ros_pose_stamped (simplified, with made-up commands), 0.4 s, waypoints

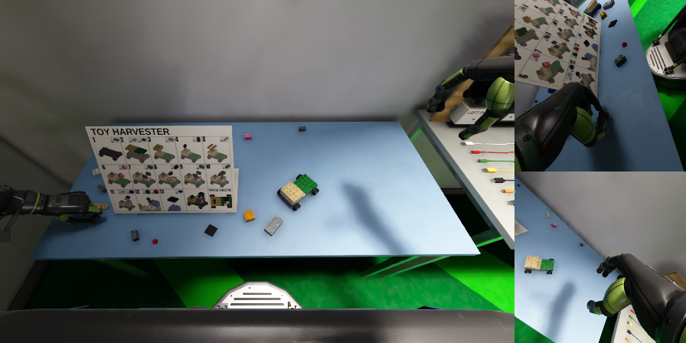R 396 -357 1168, 0 0 -100, 99 17 0, 60, tips 15 9 124, 24 84 125, 6 84 125, -10 40 66, -21 39 60. L 360 544 779, -1 1 -100, -41 91 1, 3, tips 18 -33 107, 19 -58 108, 7 -43 66, -10 -40 58, -21 -40 53. Base. Head 0 54. Camera 95 1 1416, 59 0 -81, 0 -100 0
right_pose: {position: {x: 0.3958, y: -0.3568, z: 1.1677}, orientation: {x: 0.646, y: 0.764, z: 0.000, w: 0.000}}
right_gripper: {position: 0.0599}
right_thumb: {thumb_x: 0.0150, thumb_y: 0.0092, thumb_z: 0.1241}
right_index: {index_x: 0.0237, index_y: 0.0842, index_z: 0.1251}
right_middle: {middle_x: 0.0061, middle_y: 0.0841, middle_z: 0.1248}
right_ring: {ring_x: -0.0096, ring_y: 0.0401, ring_z: 0.0657}
right_little: {little_x: -0.0211, little_y: 0.0386, little_z: 0.0598}
left_pose: {position: {x: 0.3601, y: 0.5442, z: 0.7791}, orientation: {x: 0.209, y: -0.978, z: -0.005, w: 0.002}}
left_gripper: {position: 0.0028}
left_thumb: {thumb_x: 0.0177, thumb_y: -0.0329, thumb_z: 0.1067}
left_index: {index_x: 0.0187, index_y: -0.0582, index_z: 0.1080}
left_middle: {middle_x: 0.0067, middle_y: -0.0433, middle_z: 0.0660}
left_ring: {ring_x: -0.0096, ring_y: -0.0399, ring_z: 0.0585}
left_little: {little_x: -0.0213, little_y: -0.0404, little_z: 0.0530}
base: {forward: 0.0000, left: 0.0000, turn_left: 0.000}
head: {pan: 0.001, tilt: 0.943}

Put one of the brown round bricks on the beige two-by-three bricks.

right_pose: {position: {x: 0.3947, y: -0.3573, z: 1.1679}, orientation: {x: 0.646, y: 0.764, z: 0.001, w: 0.000}}
right_thumb: {thumb_x: 0.0150, thumb_y: 0.0090, thumb_z: 0.1241}
right_index: {index_x: 0.0237, index_y: 0.0847, index_z: 0.1251}
right_middle: {middle_x: 0.0061, middle_y: 0.0846, middle_z: 0.1249}
right_ring: {ring_x: -0.0096, ring_y: 0.0402, ring_z: 0.0657}
right_little: {little_x: -0.0209, little_y: 0.0386, little_z: 0.0599}
left_pose: {position: {x: 0.3404, y: 0.4619, z: 0.8119}, orientation: {x: 0.197, y: -0.980, z: -0.002, w: 0.004}}
left_gripper: {position: 0.0005}
left_thumb: {thumb_x: 0.0179, thumb_y: -0.0380, thumb_z: 0.1037}
left_index: {index_x: 0.0197, index_y: -0.0527, index_z: 0.1051}
left_middle: {middle_x: 0.0067, middle_y: -0.0438, middle_z: 0.0638}
left_ring: {ring_x: -0.0095, ring_y: -0.0410, ring_z: 0.0563}
left_little: {little_x: -0.0210, little_y: -0.0407, little_z: 0.0513}
base: {forward: -0.0001, left: 0.0000, turn_left: 0.000}
